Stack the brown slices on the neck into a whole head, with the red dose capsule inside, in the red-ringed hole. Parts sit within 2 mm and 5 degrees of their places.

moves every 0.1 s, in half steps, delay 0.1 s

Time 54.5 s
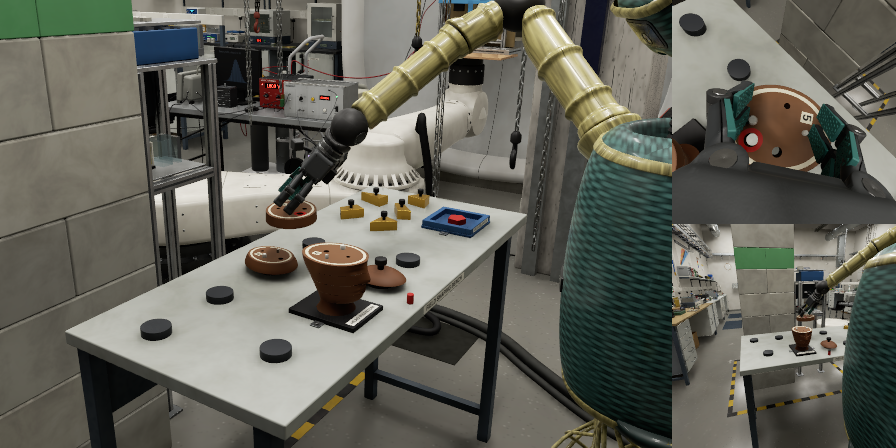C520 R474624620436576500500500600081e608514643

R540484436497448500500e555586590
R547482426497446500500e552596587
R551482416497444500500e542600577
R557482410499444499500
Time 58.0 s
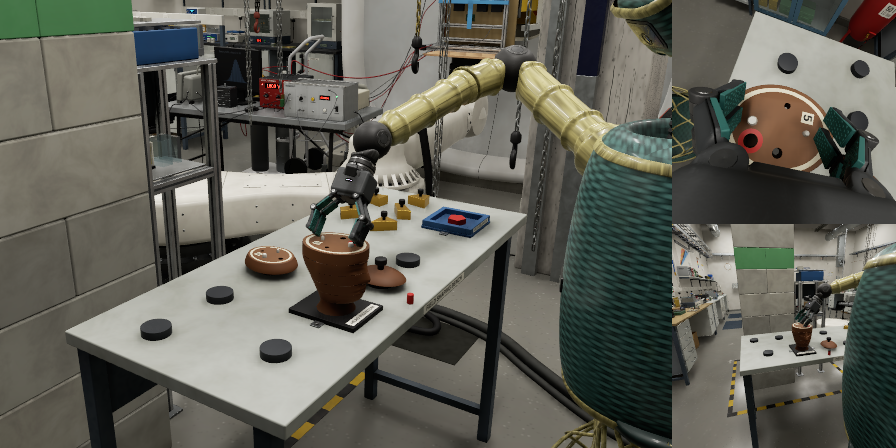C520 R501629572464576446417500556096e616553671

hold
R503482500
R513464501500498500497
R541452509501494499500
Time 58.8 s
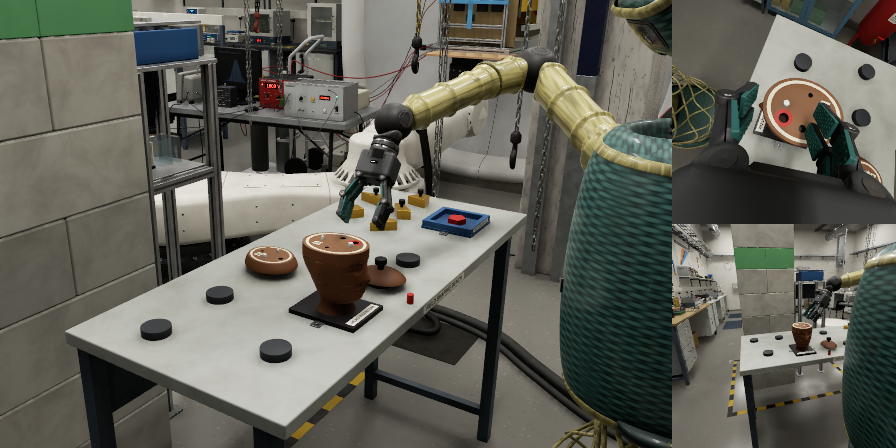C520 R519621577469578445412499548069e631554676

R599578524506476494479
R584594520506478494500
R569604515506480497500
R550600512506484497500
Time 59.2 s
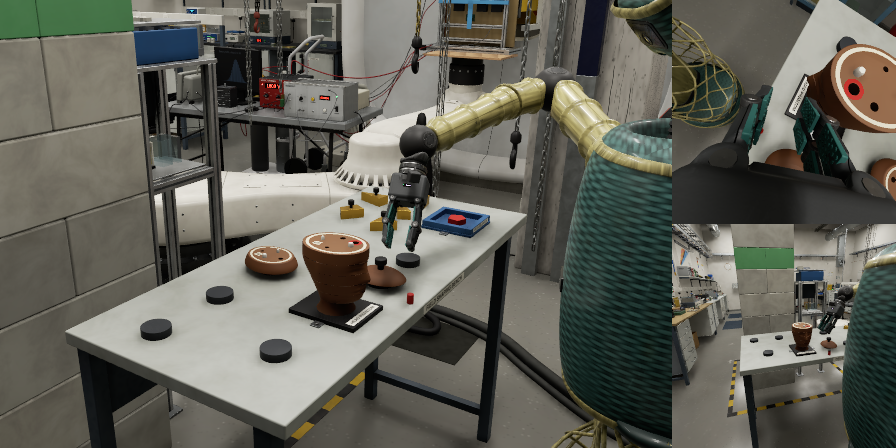C520 R539638582479580444406499534040e647567681

R530588507503488497500
R514564503503492497500
R506540500
R501522499
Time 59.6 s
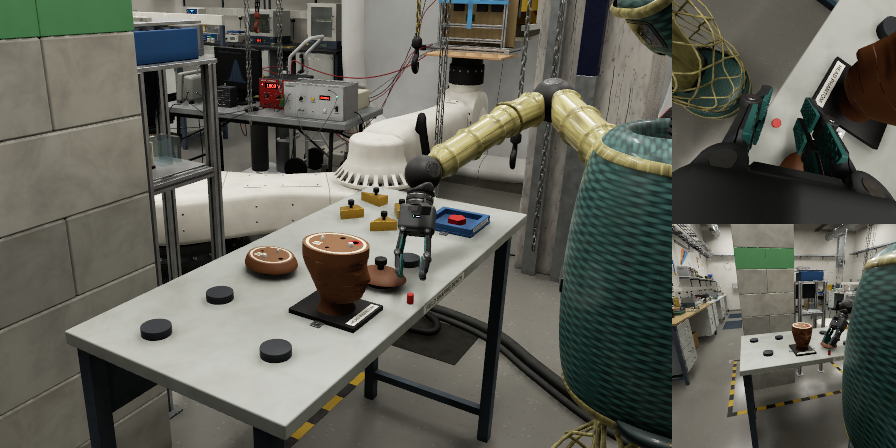C520 R545655584485582444403500526040e648575683

R500512497
R499506499
hold
hold
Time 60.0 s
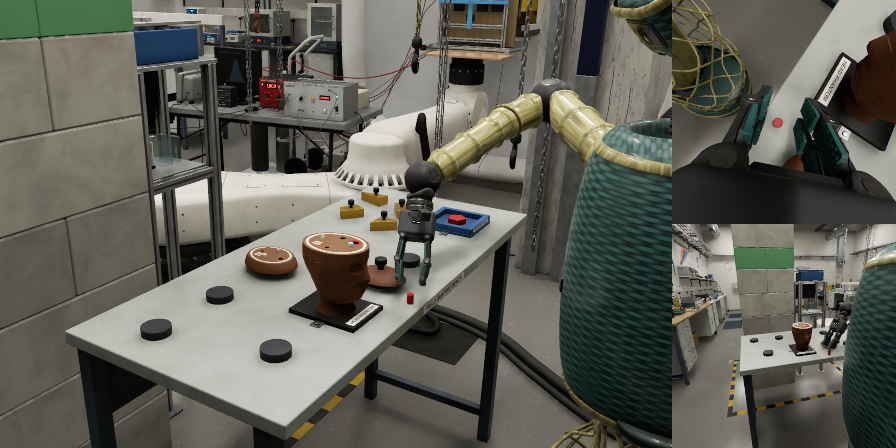C520 R545658584485582445403500526040e647575683

hold
hold
R499512496
R498524493
R497528494
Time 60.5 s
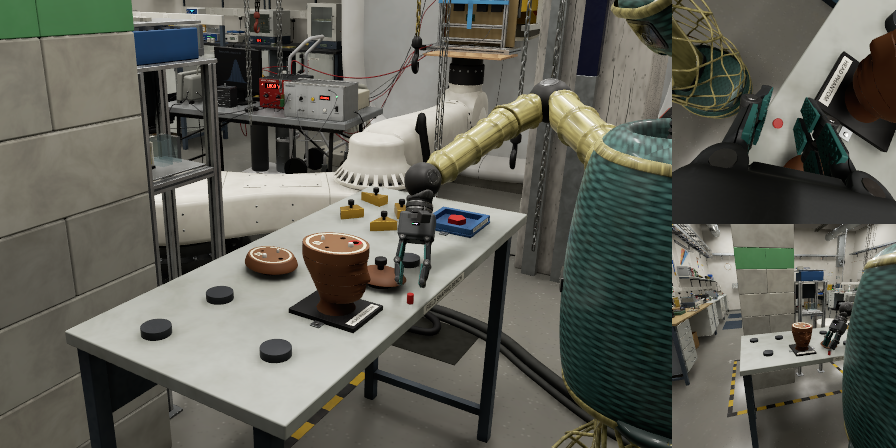C520 R545659583485582445403500526040e646575683

R500524497
R501518499
R500510500
R499504499
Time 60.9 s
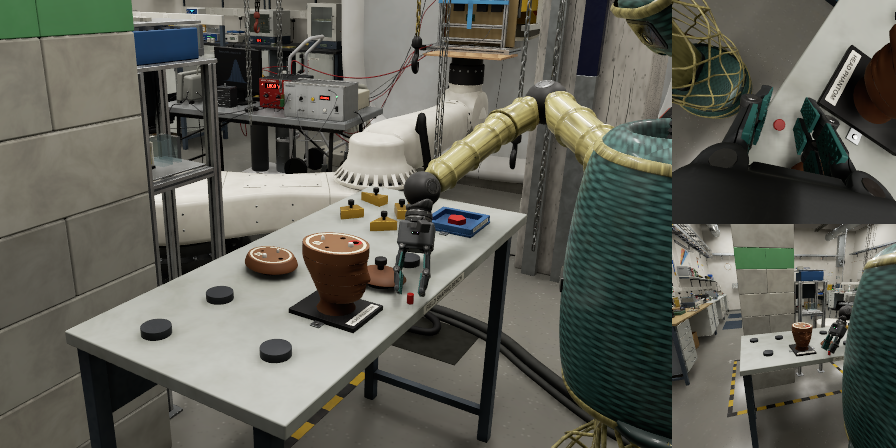C520 R545664583485582445404500526040e644576683

hold
hold
R500498500500500500460
hold
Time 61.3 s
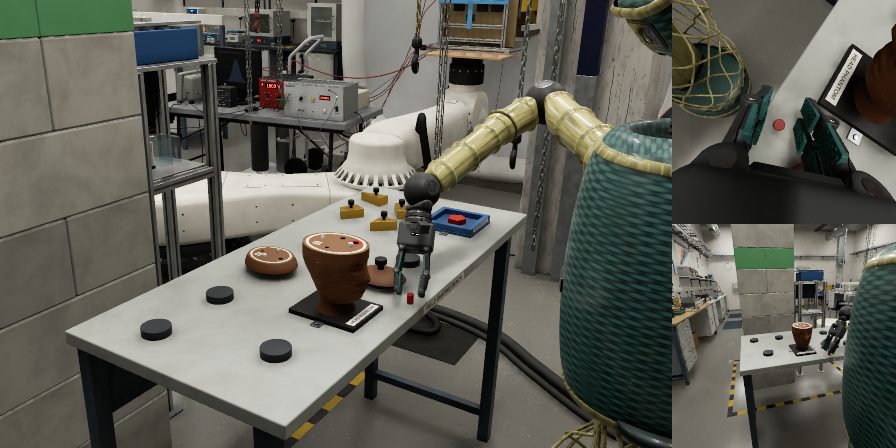C520 R545664583485582445404500526040e643576683

hold
hold
hold
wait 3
R500484497
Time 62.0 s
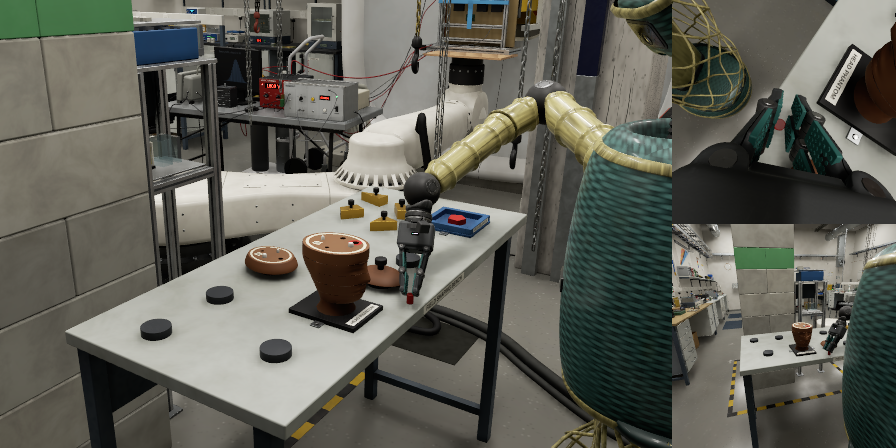C520 R545664583485582445404500526014e643576683

R497464497
R491438497500506500500
R483416495500510500500
R470398490500514500500
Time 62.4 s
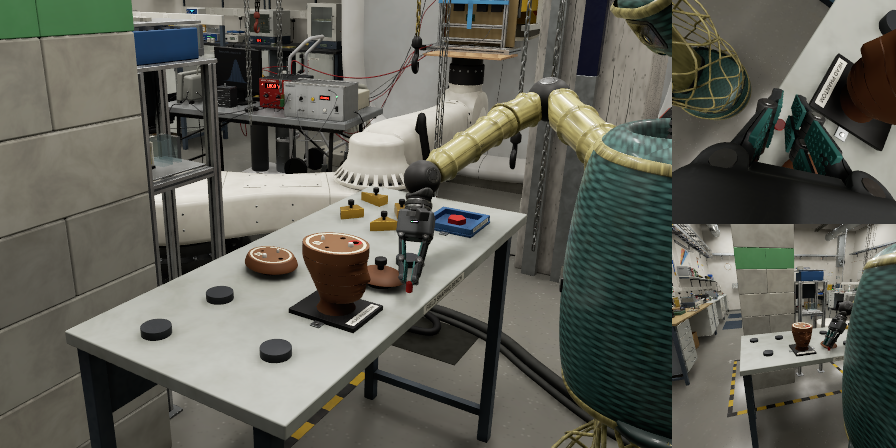C520 R543654583483582445404500529014e645574683

R456394485500520500500
R442396482500524500500
R432404478500524500500
R420416476500522500500
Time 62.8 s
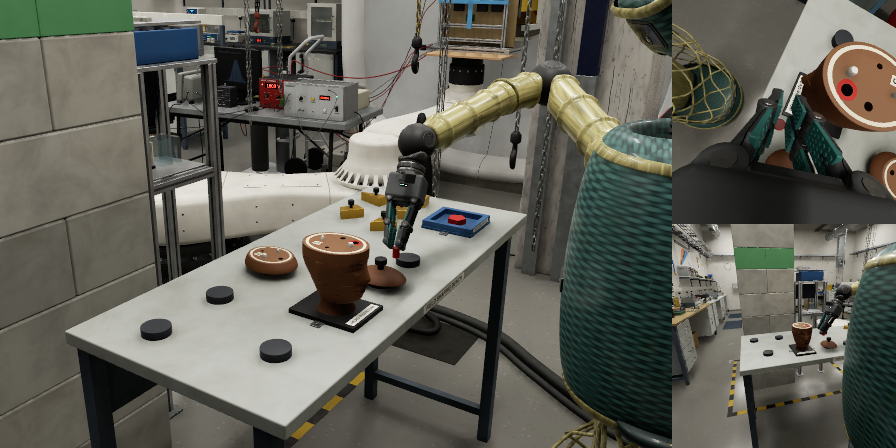C520 R533632580475582449410500543014e643563680

R416430474500520500500
R425454477500514500500
R436476480499510501500
R457498486
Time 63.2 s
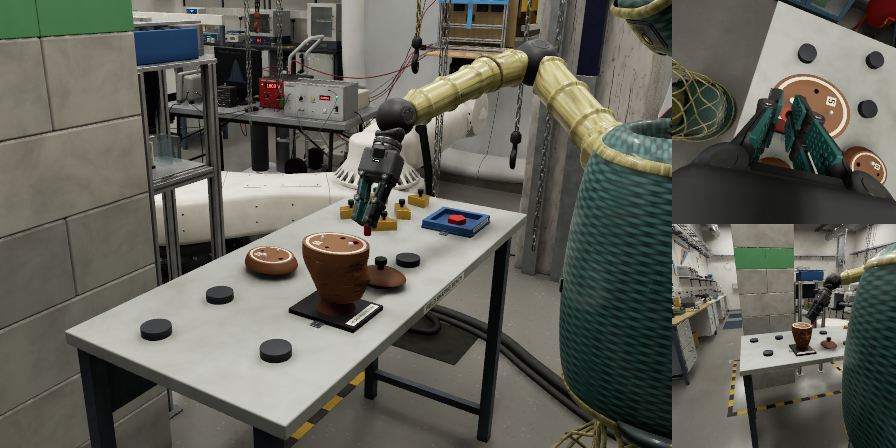C520 R516619575470583452416501554014e630550673

R476510493
R490512499
R497510500
hold
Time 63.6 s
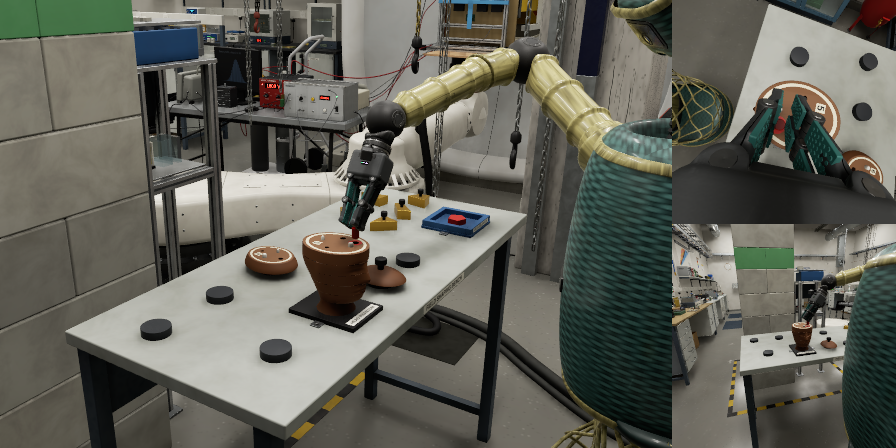C520 R511621573469582452417501555014e624548671

hold
hold
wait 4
R499504499
R499506499
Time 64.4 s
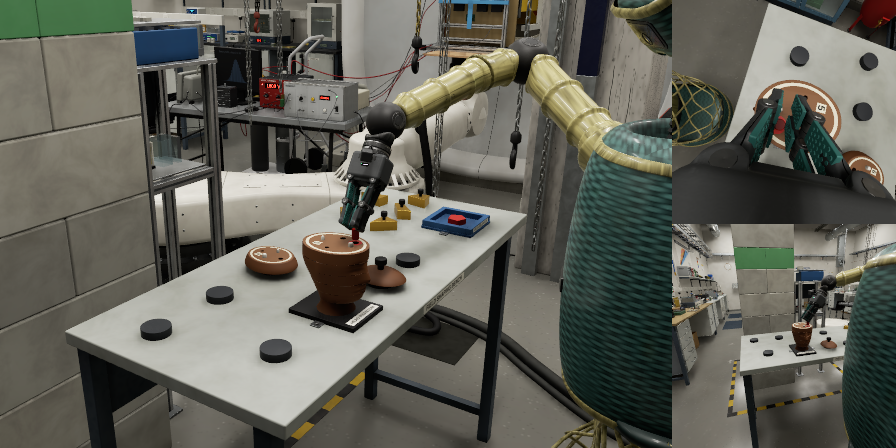C520 R511621573469582452417501555014e624548671

R500508500
R501508499
R501508499
R500510500
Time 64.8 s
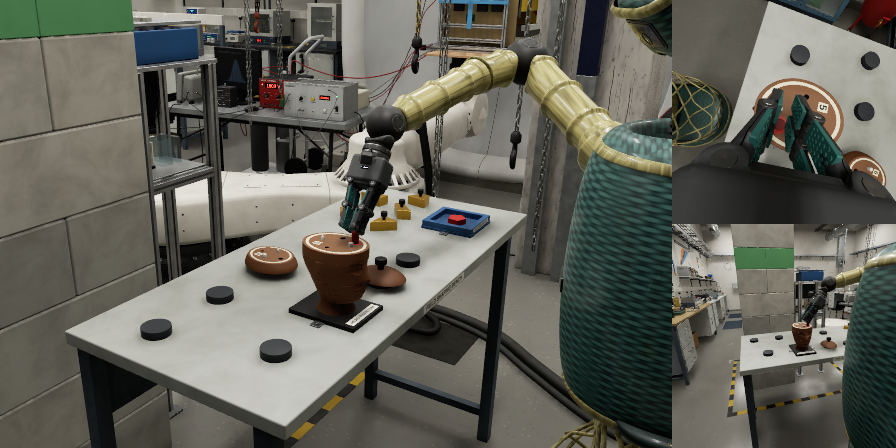C520 R511623573469582452417501555014e623549671

R500514500
R500516500
R500514497
R500510497
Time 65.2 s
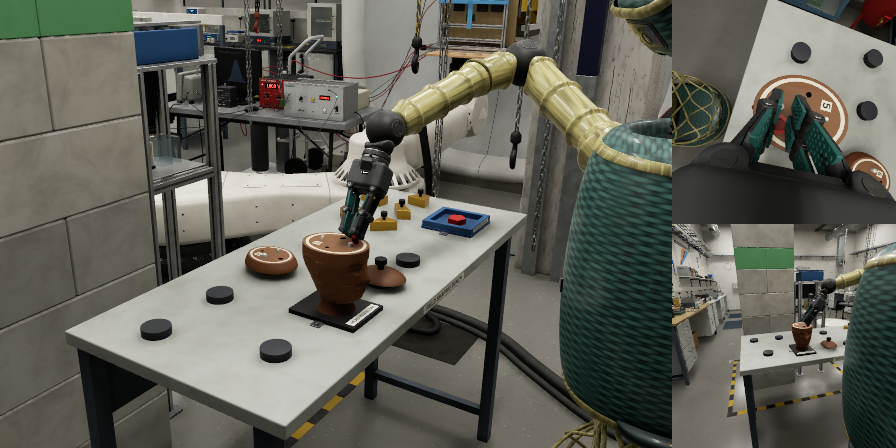C520 R511626574469582452417501555014e623550672

hold
hold
hold
R500500500501500501510
R500500500501500501508
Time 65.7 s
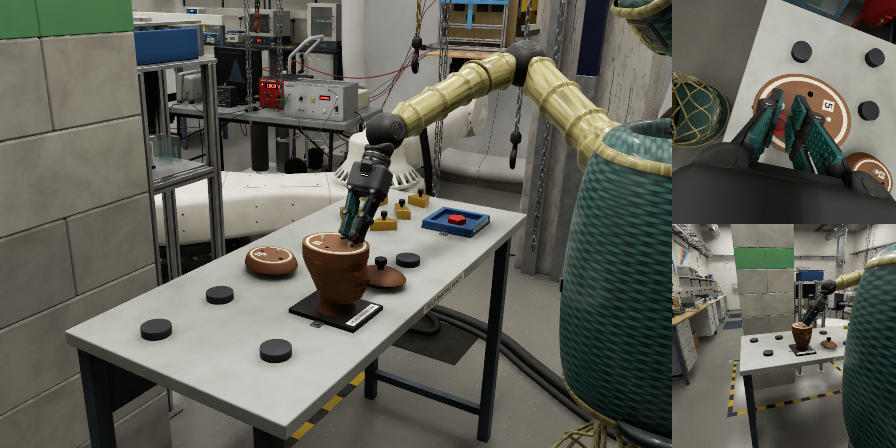C520 R511627573469582452417500555014e622550672

R501500499500500500500
hold
hold
hold
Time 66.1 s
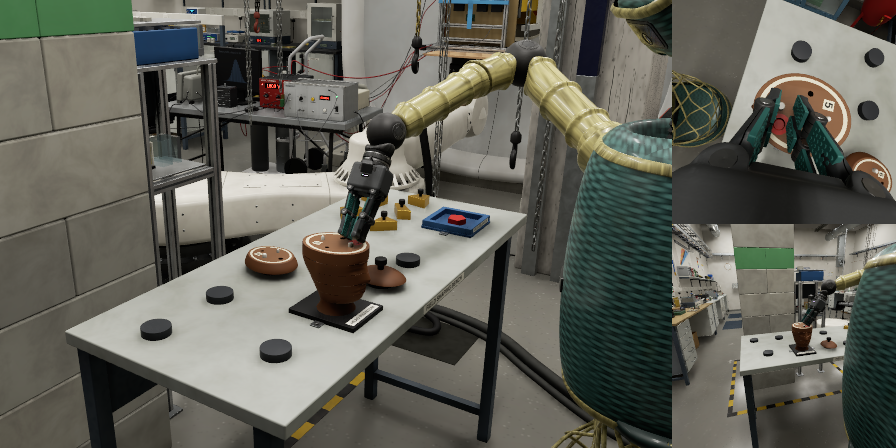C520 R511627574468582452417500555022e622550672

hold
hold
R490486507500502500500
R479474521500506500500
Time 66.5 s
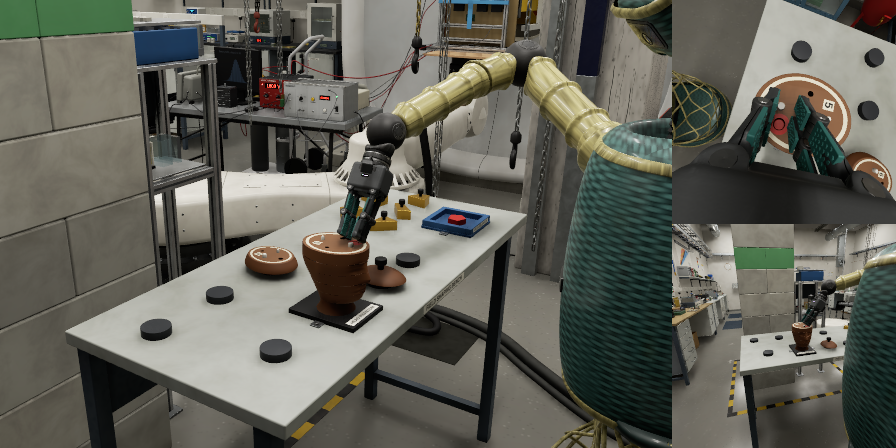C520 R511627574468582452417500556022e622550672

R460472542499520501500
R441478560499534501505
R432486573499548501500e501458482
R430494577500558503511
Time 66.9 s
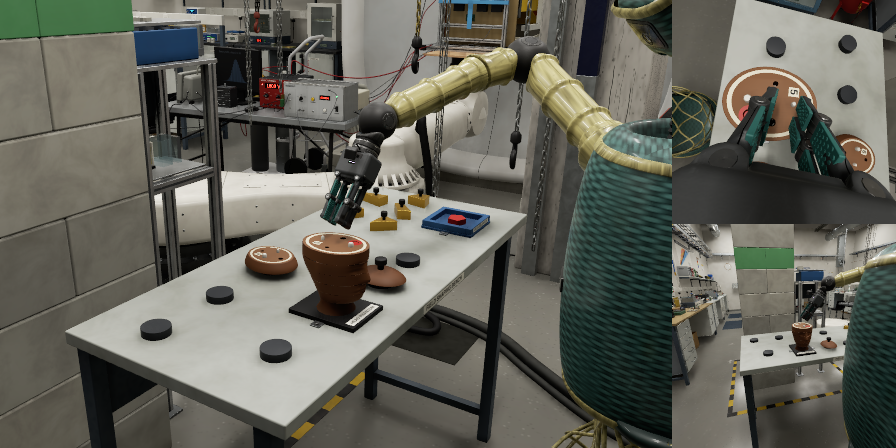C520 R501621584460581458428500570027e623548671

R433500574499564504500
R437504570499566504514
R443508564501562504500
R450510557501558504513
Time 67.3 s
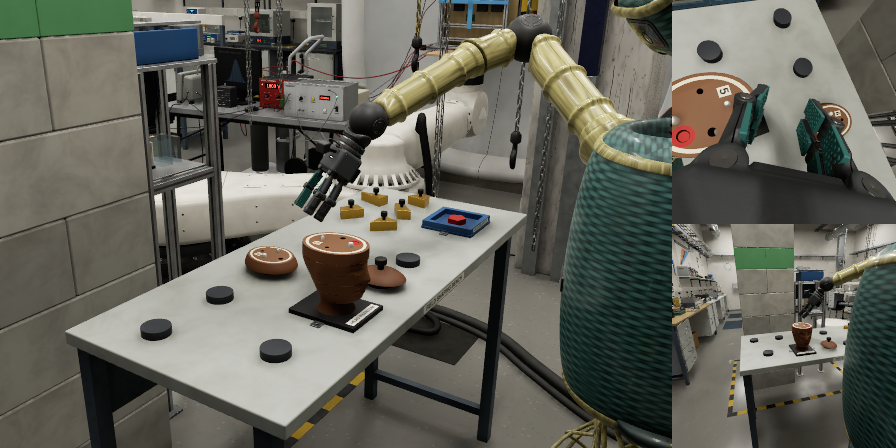C520 R487622600443580480467501595051e621534663

R454512556501558504500e451434430
R455516554503558503500e447466451
R453522554503558503505e439490463
R448530559503562506500e426500464
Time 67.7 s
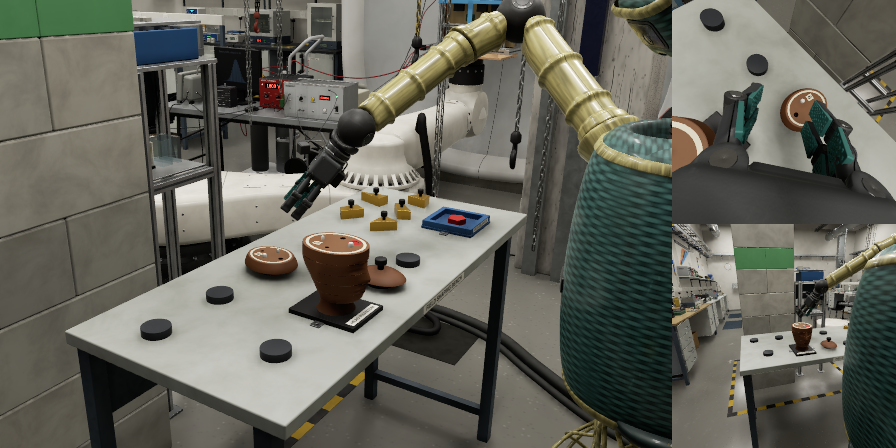C520 R477625612439579505509501600065e611521651

R447542560503566506500
R450552557504564504500
R454564553504560504500
R465574541503550503500
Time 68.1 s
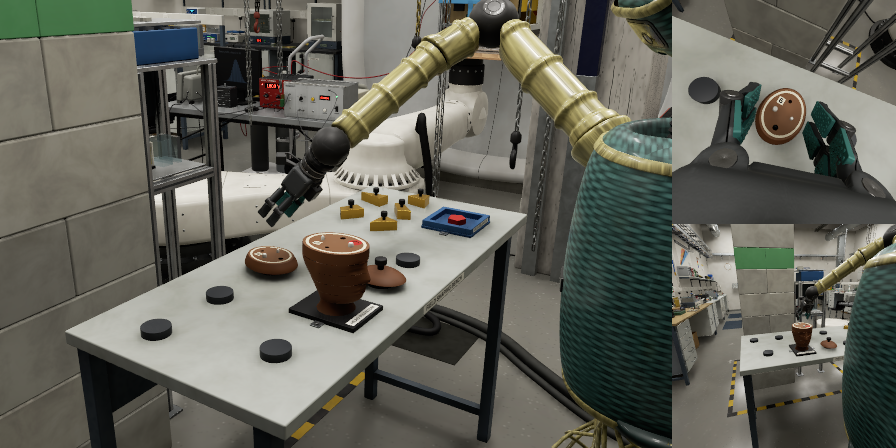C520 R466635625446577534553500585067e593524643

R478572529503536503500
R490556516501520501500
R499538504501510501500
R500522500
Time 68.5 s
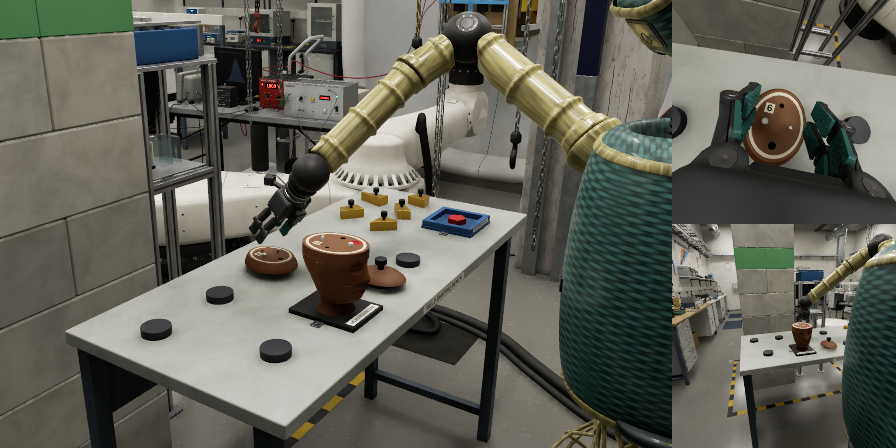C520 R461649631454576546571500570067e579532638

R500512497
R499504499
hold
hold
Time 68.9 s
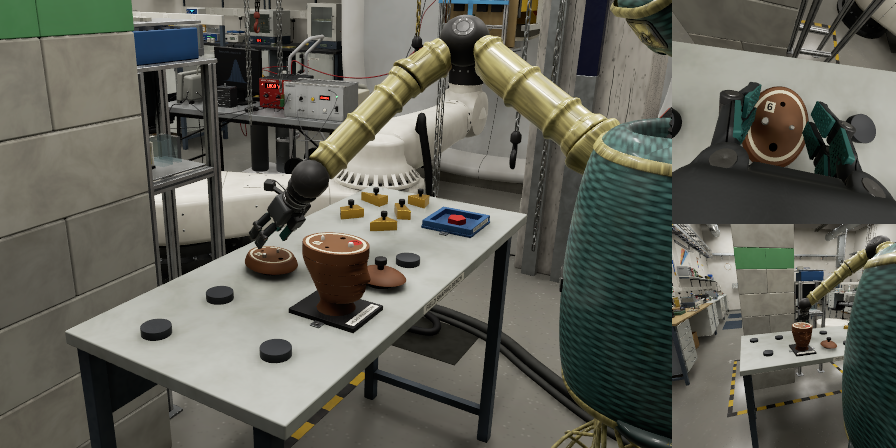C520 R461651631454576547572500570067e577534638

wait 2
R499512501500500500496
R496524504499500499500
R496530504
R497526503
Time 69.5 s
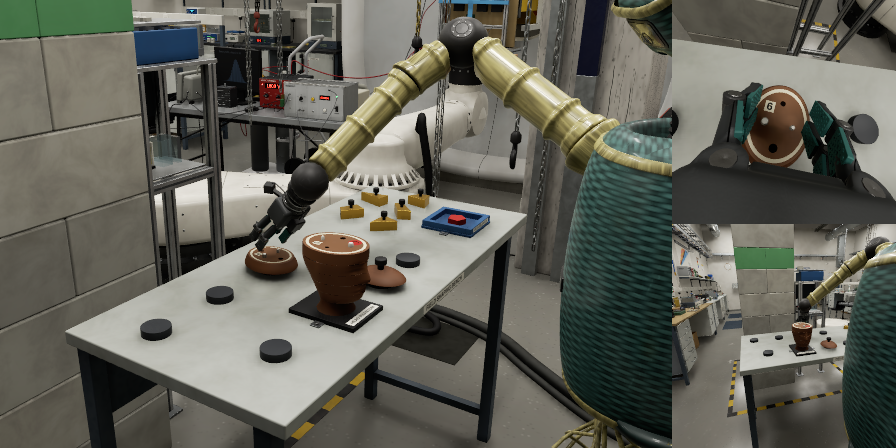C520 R461654632455576547572500570063e575535638

R500516500499498501500
R500508500
R500504500500500500500
hold
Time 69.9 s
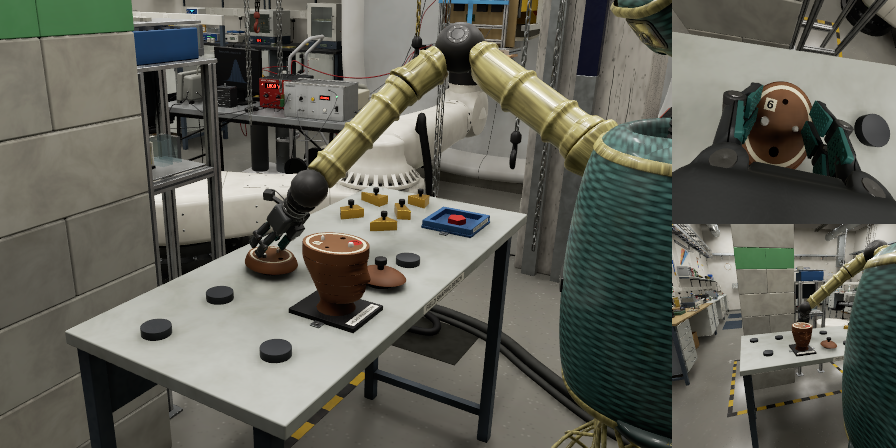C520 R461658632454576545571501570063e574538639

hold
R501498499500500500460
R501498499500500500460
R500498500500500500460
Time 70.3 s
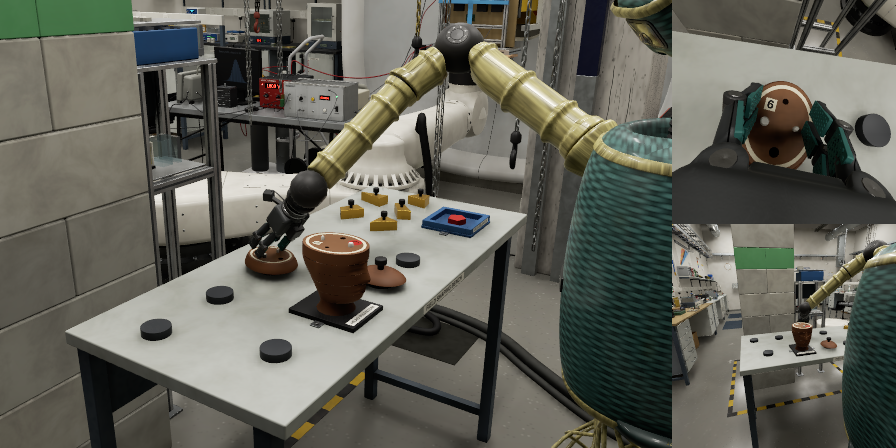C520 R461658632454576546571501570062e574538639

R499500499500500500490
R500500500500500500490
R500500500500500500490
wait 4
R500482500
R500462497
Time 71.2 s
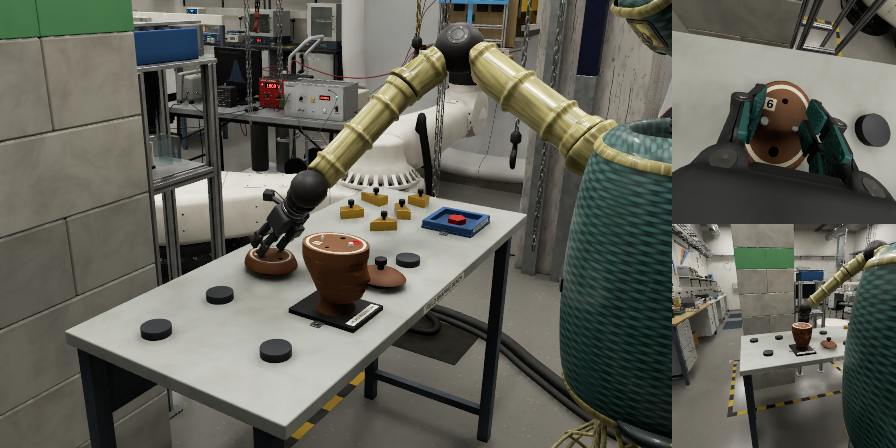C520 R461658632454576546571501570053e574538639

R504428490500498500500
R511400483500496500500
R521386470500494500500
R531386457501492501500e556430485
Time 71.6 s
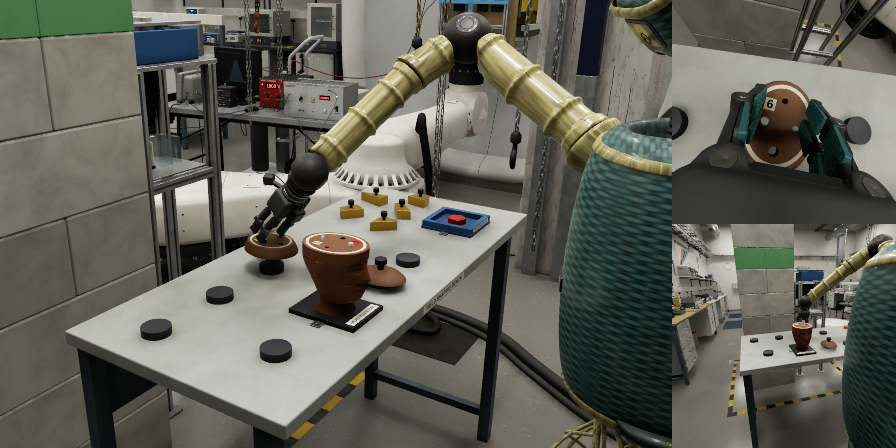C520 R461645631454577545570501571053e580530638

R542394440501492501500
R550406426501490499500
R560424413501490499500
R567442406500490500500
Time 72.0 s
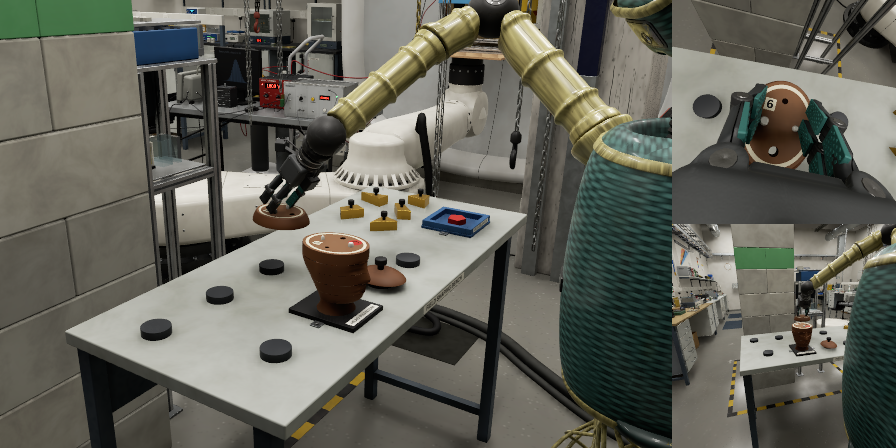C520 R470622619451576542565500576053e593516635

R571460401500490500500
R572472397500490500500
R572488394501492499500
R569500397501492499500
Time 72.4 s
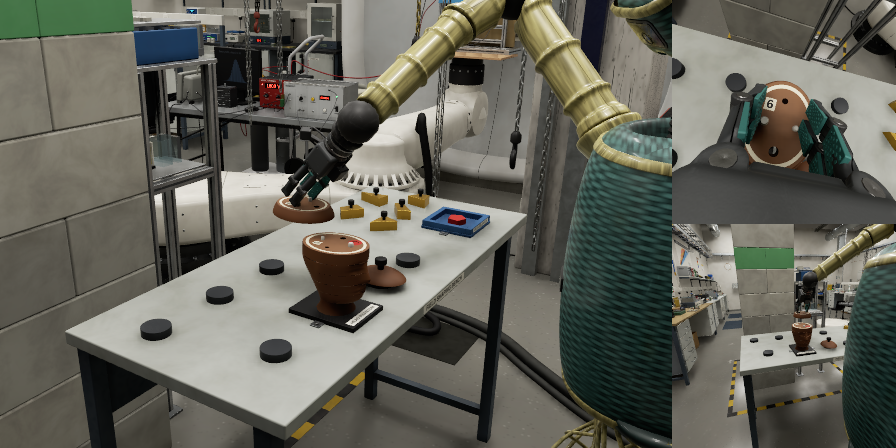C520 R485613598447576539560501580053e602506631

R560508413499494499500
R549512433499496499500
R533514457
R519512471
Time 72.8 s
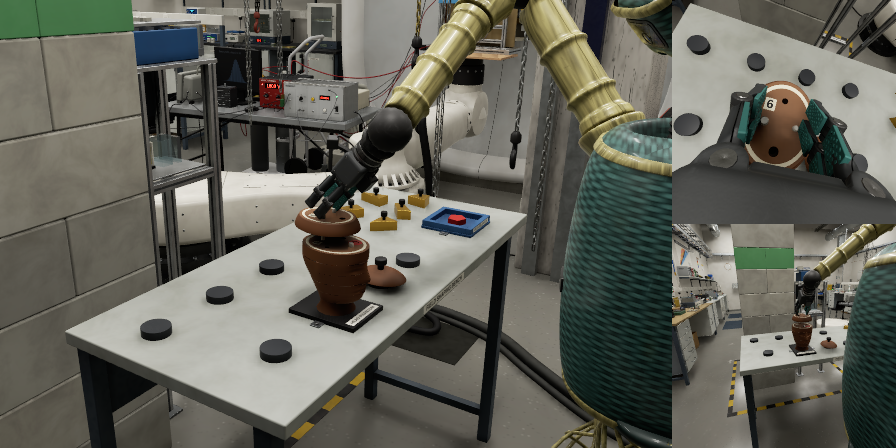C520 R498614580446576537556500583053e602501624

R510510484
R504506493
R503502497
hold
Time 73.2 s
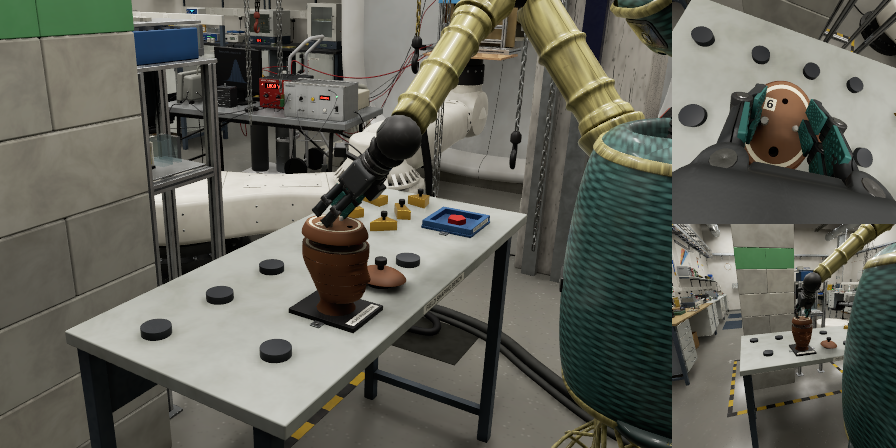C520 R501616576446576536556500583053e601500622

hold
hold
R503504497
R504510496
R504510496
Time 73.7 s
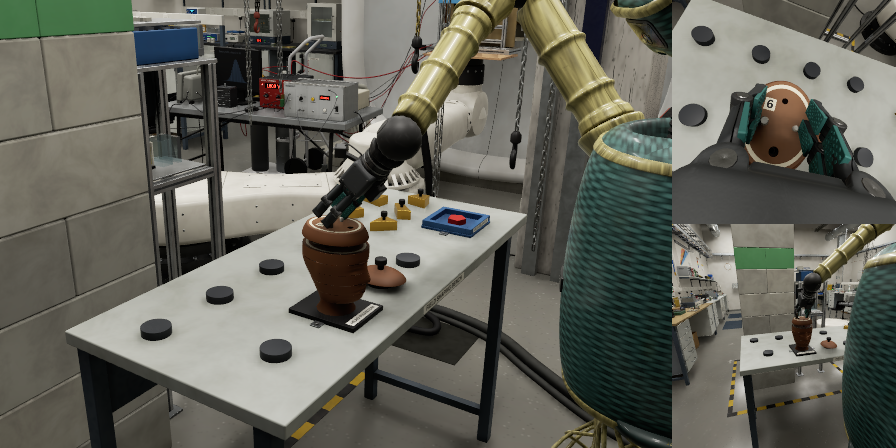C520 R501617575446576536556500583053e600501622

R503508497
R501508499500498500500
R500510500
R500510500
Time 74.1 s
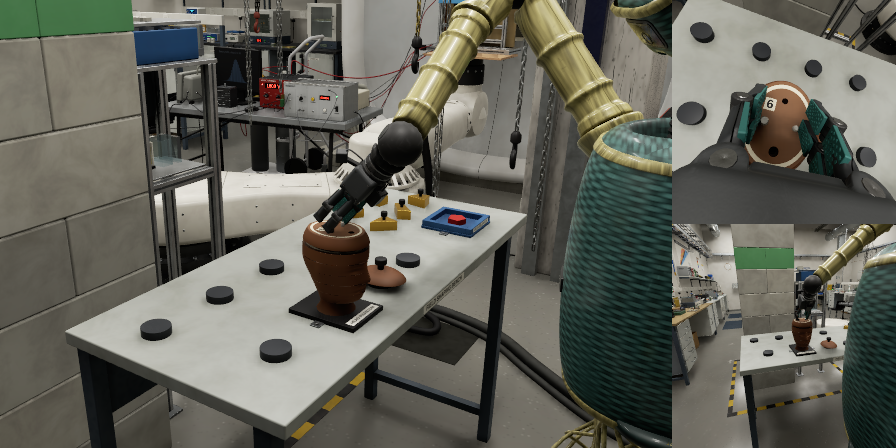C520 R501619575446576536555500583053e599501622

R501508499
hold
hold
hold
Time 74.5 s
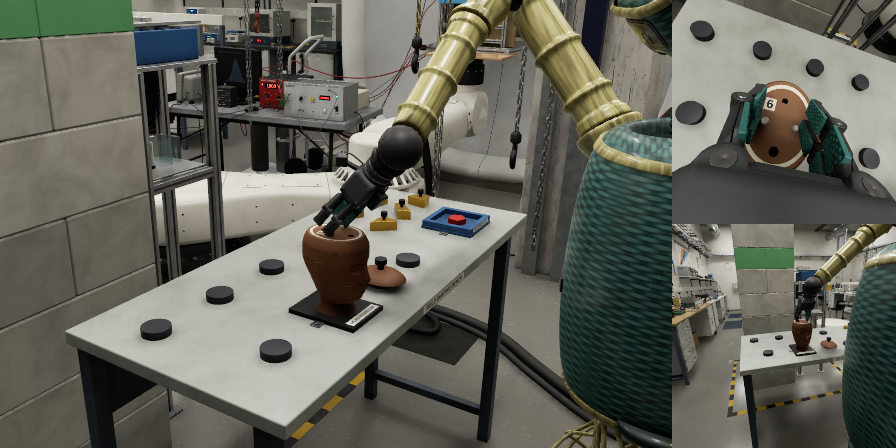C520 R501621575446576536555500583053e598502622

hold
R500498500
hold
R500500500500500500515
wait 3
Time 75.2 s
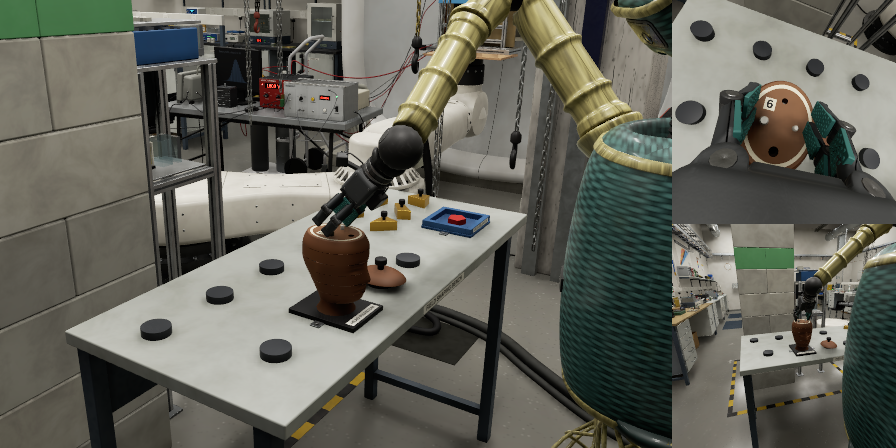C520 R501621575445576535555501583068e598502622

hold
hold
R501484501
R503466506500496500500
R514452520500480500500
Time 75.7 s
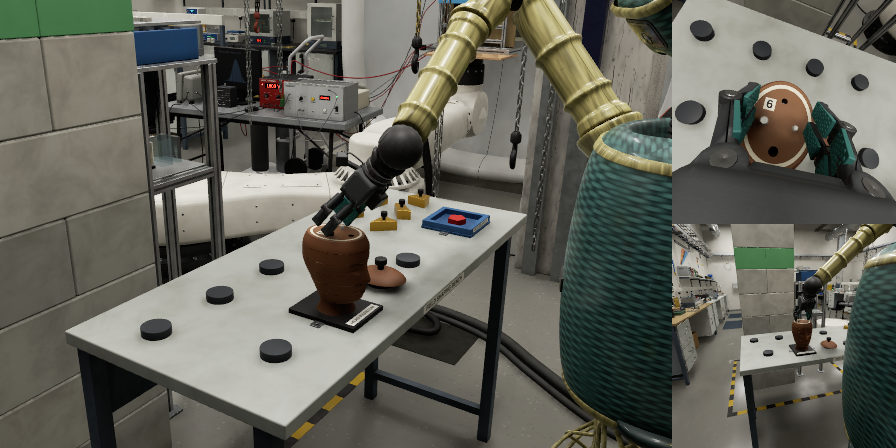C520 R501620575446576536555500583068e599502622

R527452535500464497500e603502567
R539472552500454497500e618516582
R542498557499446499495e620542597
R537518553499440496500e612562603
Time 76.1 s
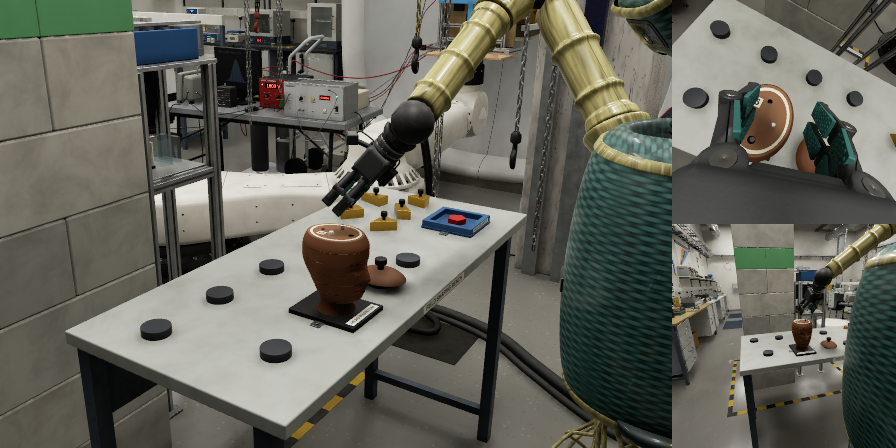C520 R507611582440577522534500594068e618502635

R536528549499440496494e597554578
R530528541500446497500e573520534
R524524527503454497500e551512519
R520522522503460497500
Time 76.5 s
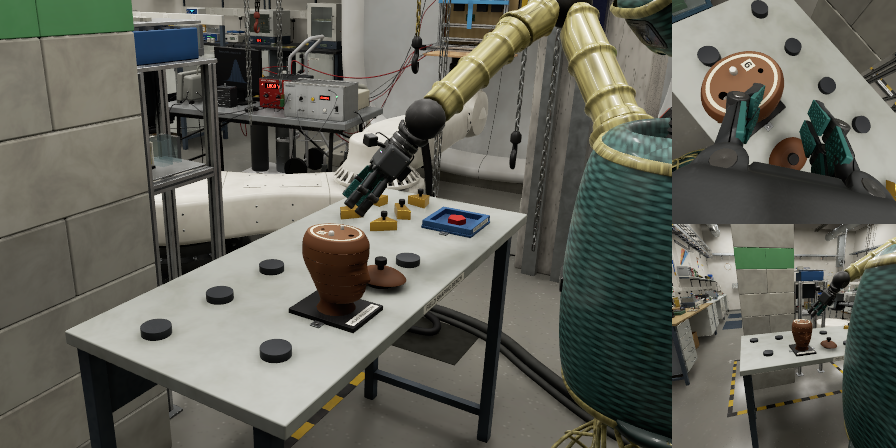C520 R514617593438578494491501600058e639512651

R519524524500462497496
R520528528500460497500
R520530525501460499500
R520530520501458499500
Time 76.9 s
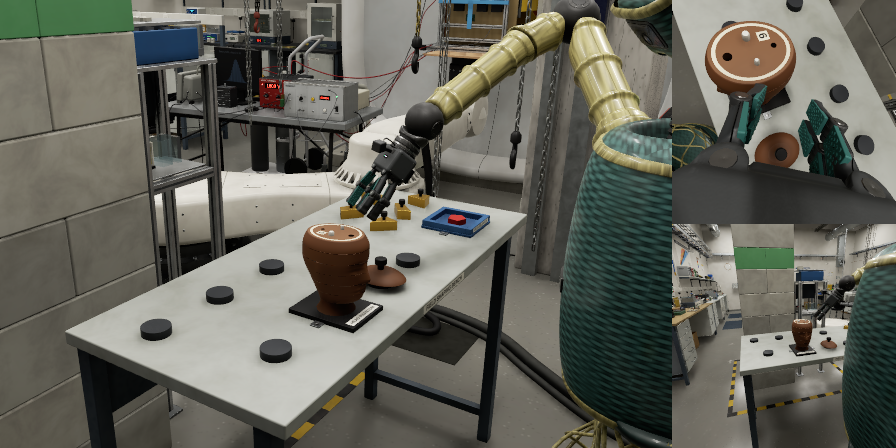C520 R519622599443579477462500593054e648525662

R521536518503454497500
R523542525503450497500
R526552531501446499500
R529562531501442499500
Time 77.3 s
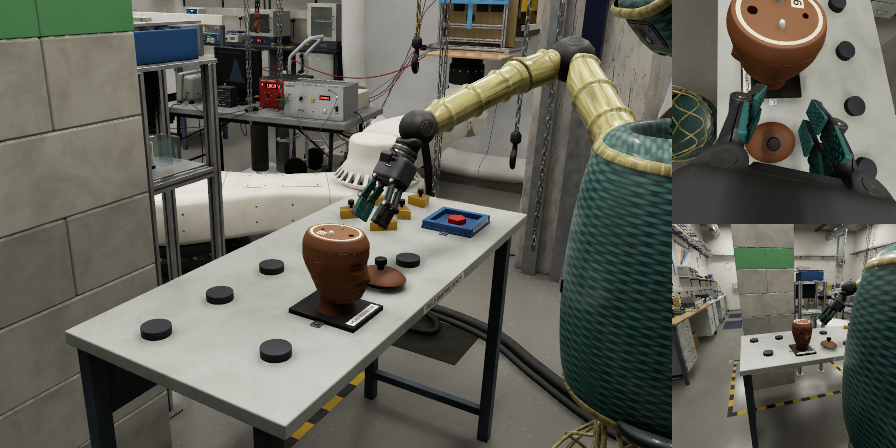C520 R524629604455580461434500575054e654550676

R526566525501448499500
R519564518501460499500
R511550511501474499500
R506536506503486500500
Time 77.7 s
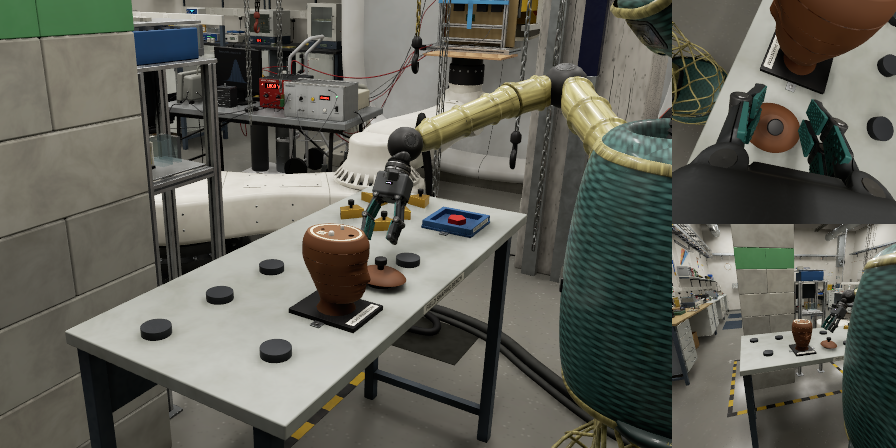C520 R529643610473581447411500546054e653566681

R501522501
R501512499
R500506497
hold
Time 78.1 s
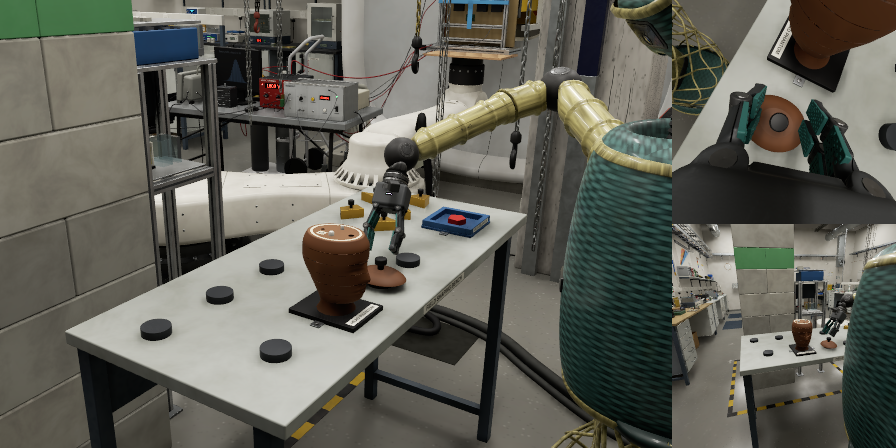C520 R530649611476581447408500540054e651568682

hold
hold
hold
R497512497
R496524496
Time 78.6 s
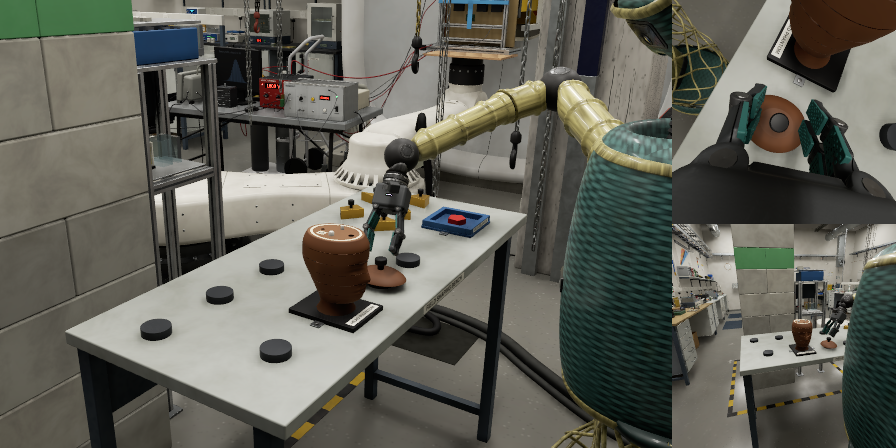C520 R530650611476581447408500540054e651568682

R497528494
R500524497
R501516499
R500510500
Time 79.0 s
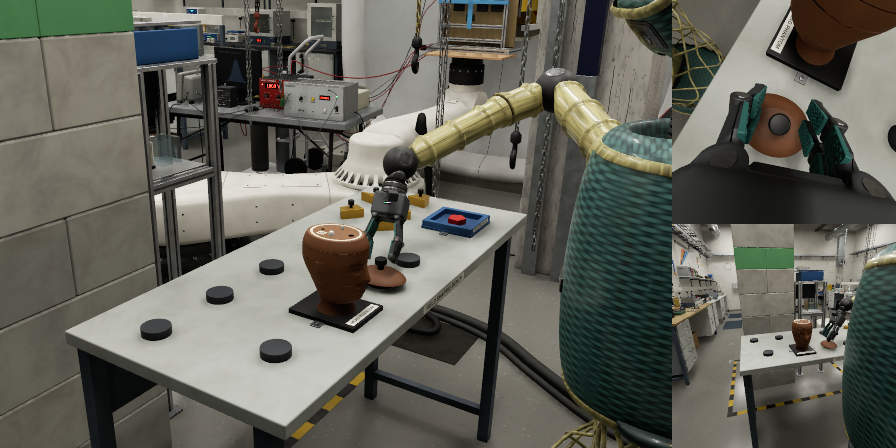C520 R529655610476581447408500540054e649568682

R499506499
hold
hold
R501498499500500500460
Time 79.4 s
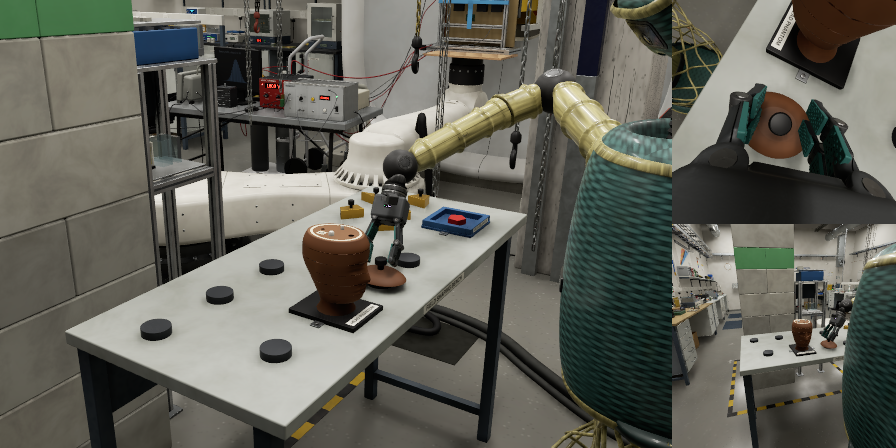C520 R529657610476581447408500540054e648569682

R501498499500500500460
R499498499500500500460
R499500499500500500461
hold
